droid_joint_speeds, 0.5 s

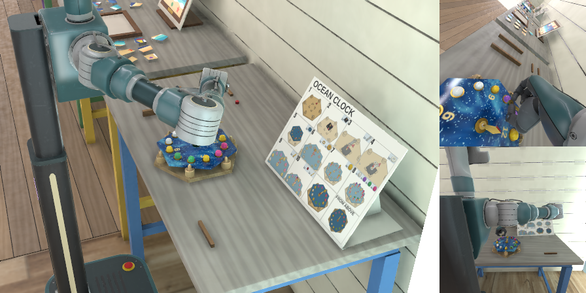R joints 80 63 -99 128 87 -44 -22, 375 -76 82, 2 0 -100, 13 99 0, 2, tips 17 33 107, 18 57 108, 7 45 63, -10 42 56, -22 41 51. Torso joints 733. Base. Camera -152 -1587 1049, 30 78 -55, 93 -36 0

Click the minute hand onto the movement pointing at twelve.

[-0.08, 0.25, 0.03, -0.02, 0.43, -0.20, -0.85, 1.00, 0.000, 0.000, 0.000, 0.000, 0.000, 0.000, 0.000, 0.000, 0.000, 0.000, 0.000, 0.000, 0.000, 0.000, 0.000, 0.000, 0.000, 0.000, 0.000]
